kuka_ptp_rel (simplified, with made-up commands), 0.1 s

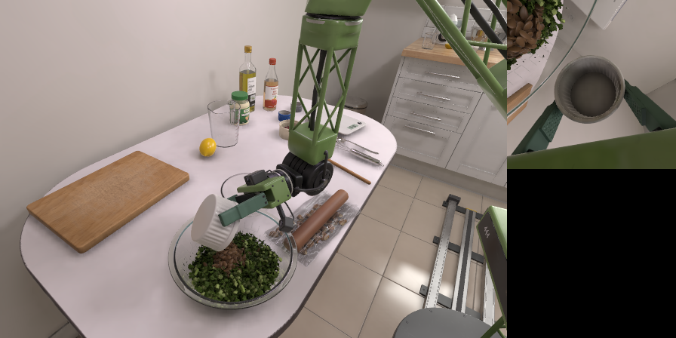R joints -8 45 135 127 88 -144, 736 293 175, 48 88 -3, -70 40 59, 91. Torso joints 554. Base. Camera 530 617 545, 31 -76 -57, -92 -40 3

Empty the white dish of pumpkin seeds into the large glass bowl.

PTP_REL {A1 -0.04, A2 -1.09, A3 -0.23, A4 -0.11, A5 -2.83, A6 1.37}
GRIP(81.5)
